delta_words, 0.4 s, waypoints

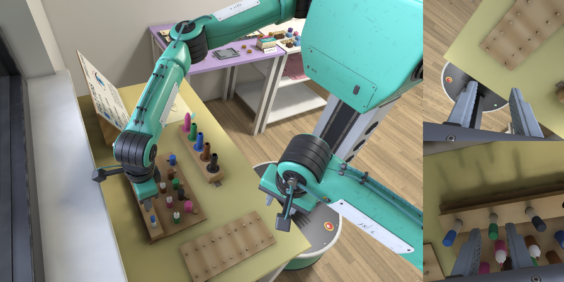R -131 643 376, 0 100 0, -46 0 89, 30. L 202 532 308, 10 98 15, -84 0 54, 40. Base. Camera 733, 6 72 69, 100 -8 0

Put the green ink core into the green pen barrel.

R up 1 close 21 L right 0 B500500500
